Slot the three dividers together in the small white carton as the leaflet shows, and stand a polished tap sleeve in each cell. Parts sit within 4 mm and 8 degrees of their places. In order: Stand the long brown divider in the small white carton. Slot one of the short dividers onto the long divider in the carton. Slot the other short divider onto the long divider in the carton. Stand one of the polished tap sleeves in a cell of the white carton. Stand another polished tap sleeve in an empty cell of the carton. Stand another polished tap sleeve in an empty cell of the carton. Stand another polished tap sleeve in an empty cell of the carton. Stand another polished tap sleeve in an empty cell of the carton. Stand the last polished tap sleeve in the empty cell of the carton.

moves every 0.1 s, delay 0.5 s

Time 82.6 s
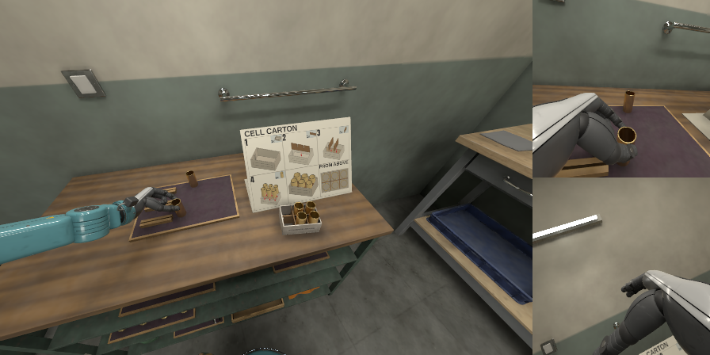C542 R512488318416526547537466586096t515488623i521606624m504606625e602526281 L422617349565568532544500410017t515477625i515433626m506456574e368552257

L548475497500497500500e510518519
L550480497500497500500m500500497e515525525
L553486498500497500500e523533531
L554492498500497500500t502486497m500500497e531538534
L554496498500496500500e538538535
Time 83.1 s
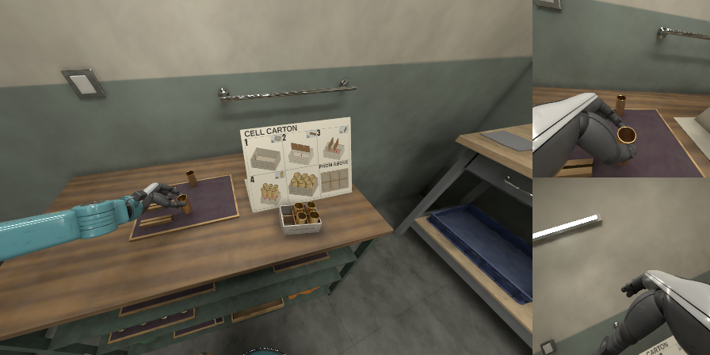C542 R512488318416526547538466586096t515488623i521606624m504606625e602526281 L432610348565568534547500412016t515476624i516434625m507456569e368553258

L554499498500496500500e544536534
L554499498500497500500m500499499e549533532
L554500498500497500500e553529529
L555500497500497500500e556523526
L555500497500497500500e558518522
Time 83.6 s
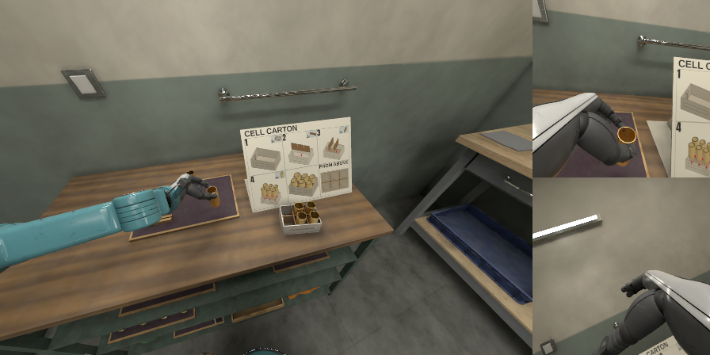C542 R512488318416526547538466586096t515488623i521606624m504606625e602526281 L459601347562568538552500414016t515476624i515434625m507456565e378568272

L554500497500497500500e559514518
L553500498500497499500e558509514
L547500498501497499500e551505510
L538499498501498500500e541502506
L521499498500499500500e523500503
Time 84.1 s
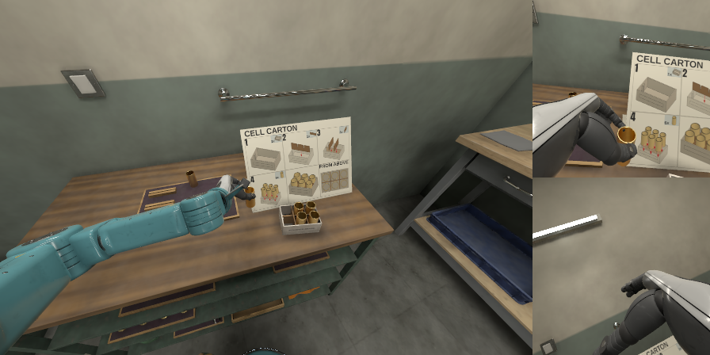C542 R512488318416526547538466586096t515488623i521606624m504606625e602526281 L489600346560569541557500418016t515476624i515434625m507455563e406584289

hold
hold
hold
L500508501
L500515502
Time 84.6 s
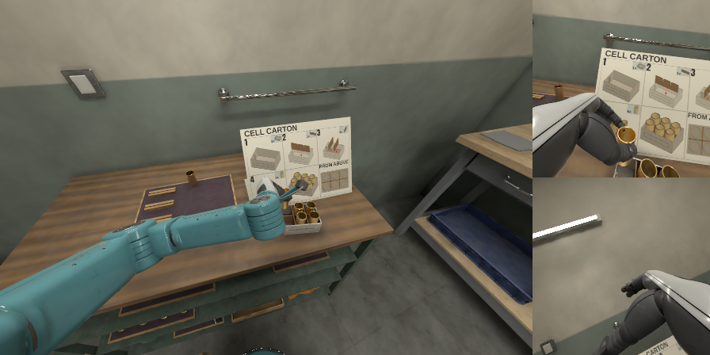C542 R512488318416526547538466586096t515488623i521606624m504606625e602526281 L515600345558568545562500421016t515476624i515434625m507455563e434589296

L499516502
L499513501
L500512500
L500513500
L500517500
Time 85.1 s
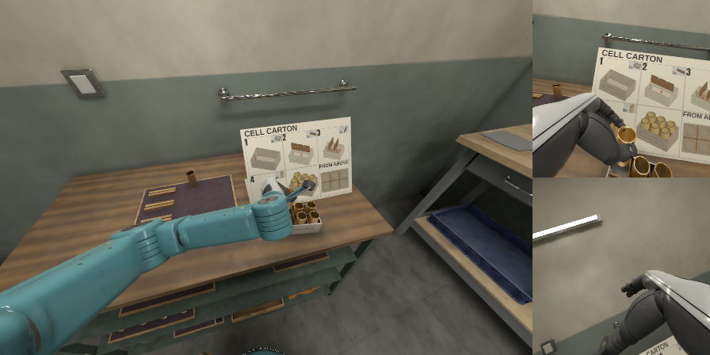C542 R512488318416526547537466586096t515488623i521606624m504606625e602526281 L517601345558568545562500421016t515476624i515434625m507455563e435589296

L499521499e497504495
L499520500e497503496
L499517500e499504496
L500512499
L500507500
